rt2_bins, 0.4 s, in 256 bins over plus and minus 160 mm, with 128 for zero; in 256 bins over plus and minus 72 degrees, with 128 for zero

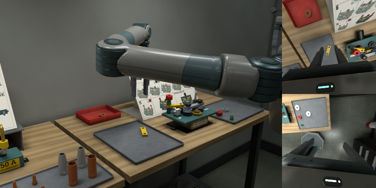R 433 -349 321, 0 0 -100, 0 -100 0, 128. L 582 361 163, 1 0 -100, 3 -100 0, 47. Base. Camera -433 881 499, 85 -44 -29, -46 -89 1

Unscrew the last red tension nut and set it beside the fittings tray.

0 128 128 128 128 128 128 0 109 57 131 128 128 70 162 128 128 128
